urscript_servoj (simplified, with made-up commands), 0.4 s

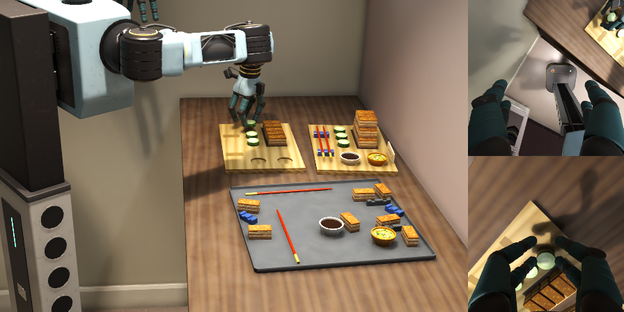R joints 88 12 -107 66 99 -70 43, 541 -33 50, -1 8 -100, 99 16 0, 26, tips 19 -21 131, 19 21 131, -19 22 131, -19 -22 131. L joints 148 59 -117 122 -54 97 -32, 349 220 335, 0 0 -100, 0 -100 0, 112, tips 19 66 131, 19 -66 131, -19 -66 131, -19 66 131. Torso joints 733. Base. Camera -676 -1403 789, 59 69 -43, 76 -65 2
right: servoj([1.5381, 0.2163, -1.8654, 1.1481, 1.7329, -1.2223, 0.7433])
right: rq_move(197)
right: set_thumb([0.019, -0.021, 0.131])
right: set_index([0.019, 0.021, 0.131])
right: set_middle([-0.019, 0.022, 0.131])
right: set_ring([-0.019, -0.022, 0.131])
left: servoj([2.5886, 1.0380, -2.0413, 2.1239, -0.9396, 1.6963, -0.5638])
left: rq_move(0)
left: set_thumb([0.019, 0.066, 0.131])
left: set_index([0.019, -0.066, 0.131])
left: set_middle([-0.019, -0.066, 0.131])
left: set_ring([-0.019, 0.066, 0.131])
set_torso([0.733])
set_base([0.000, 0.000, 0.0000])

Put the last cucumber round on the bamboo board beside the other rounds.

right: servoj([1.5080, 0.2082, -1.8720, 1.1312, 1.7159, -1.1990, 0.7396])
right: rq_move(181)
right: set_thumb([0.019, -0.027, 0.131])
right: set_index([0.019, 0.027, 0.131])
right: set_middle([-0.019, 0.016, 0.128])
right: set_ring([-0.019, -0.016, 0.128])
